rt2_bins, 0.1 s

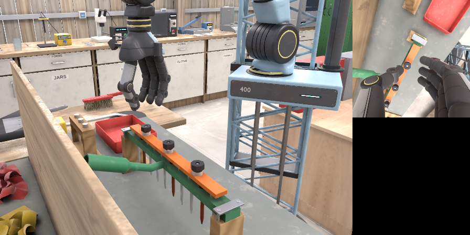R 512 -262 240, 0 0 -100, -98 19 0, 37, tips 0 -31 176, 30 29 178, 0 29 178, -30 29 178. Camera 1210 144 495, -85 -38 -36, -40 92 -1

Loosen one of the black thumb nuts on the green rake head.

0 129 129 128 128 128 124 191 128 128 128 128 128 128 128 128 128 128 128 128
